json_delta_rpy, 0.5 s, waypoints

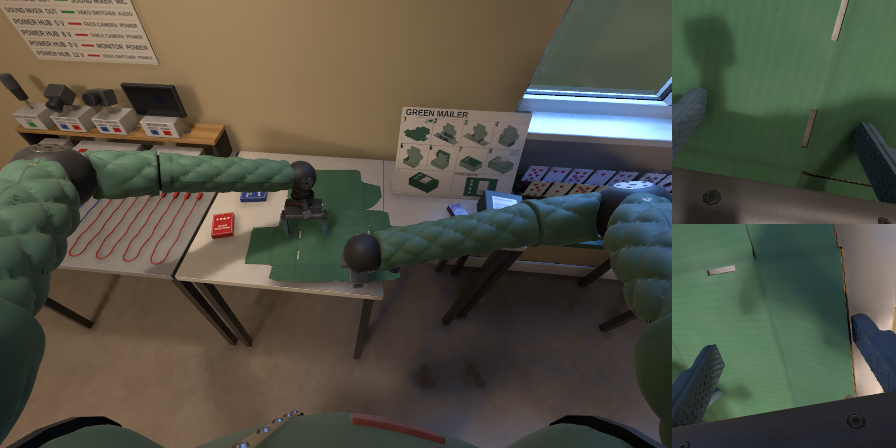R 569 -59 44, 40 0 -92, -92 0 -40, 97. L 713 97 16, -20 0 -98, -1 100 0, 110. Base. Head 0 50. Camera 140 0 754, 64 0 -77, 0 -100 0

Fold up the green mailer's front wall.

{"right": {"position": {"x": 39.1, "y": -0.1, "z": 35.0}, "rotation": {"roll": 0.1, "pitch": 0.0, "yaw": 0.1}, "grip": 0.65}, "left": {"position": {"x": -2.2, "y": -0.2, "z": -5.2}, "rotation": {"roll": 0.0, "pitch": 0.3, "yaw": -0.4}}}
